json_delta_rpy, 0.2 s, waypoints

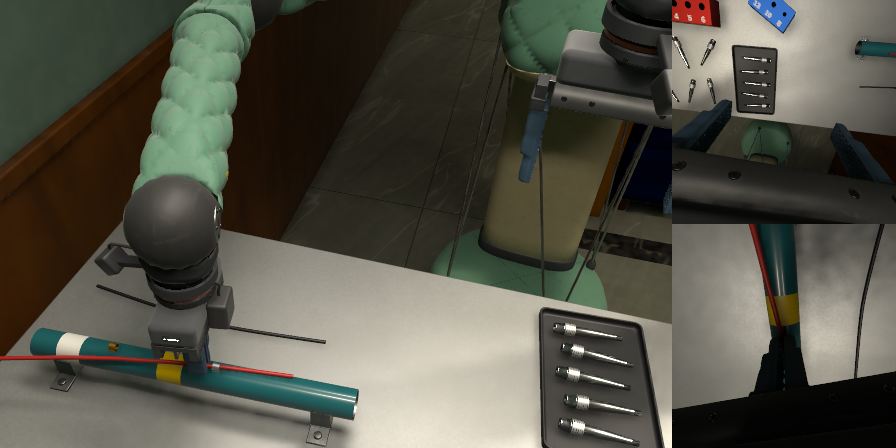R 1031 -335 931, 1 -3 -100, -96 -29 0, 4. L 893 24 1192, 0 0 -100, 0 -100 0, 110. Camera 1381 -28 1515, -70 -28 -65, -37 93 1

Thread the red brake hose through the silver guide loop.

{"right": {"position": {"x": 0.7, "y": 0.9, "z": -0.1}, "rotation": {"roll": 0.1, "pitch": 0.1, "yaw": 0.5}, "grip": 0.27}, "left": {"position": {"x": 0.1, "y": 0.2, "z": 0.0}, "rotation": {"roll": -0.1, "pitch": -0.1, "yaw": 0.0}}}
